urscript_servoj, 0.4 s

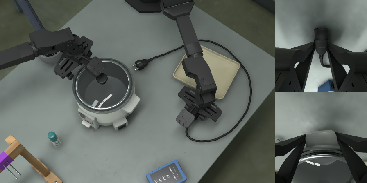R joints 72 26 70 2 85 60, 197 -10 132, -5 -1 -100, -20 98 0, 62. L joints 28 50 50 4 77 -57, 561 193 13, 0 -8 -100, 99 12 -1, 23. Camera 782 -265 1232, -32 28 -91, 70 72 -2
servoj([1.2640, 0.4602, 1.2267, 0.0409, 1.4785, 1.0545]) # right
rq_move(14) # right
servoj([0.4808, 0.8810, 0.8793, 0.0719, 1.3408, -0.9889]) # left
rq_move(165) # left

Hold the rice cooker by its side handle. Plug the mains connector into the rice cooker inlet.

servoj([1.2218, 0.3659, 1.3773, 0.0385, 1.4425, 0.7661]) # right
rq_move(32) # right
servoj([0.5299, 0.6827, 1.2073, 0.0615, 1.2062, -0.7912]) # left
rq_move(183) # left
